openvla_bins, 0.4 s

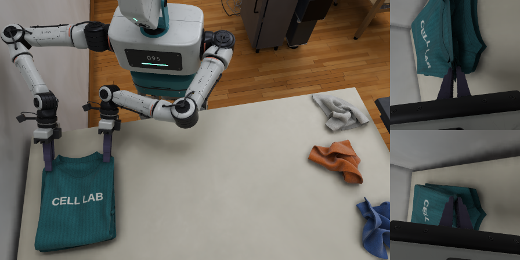R -566 144 1067, -10 95 29, -10 -30 95, 9. L -346 110 1079, -13 95 28, -10 -30 95, 9. Base. Camera 1871, -2 -46 -89

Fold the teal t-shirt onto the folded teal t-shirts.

126 121 136 128 128 128 11 126 121 136 128 128 128 10 128 128 128
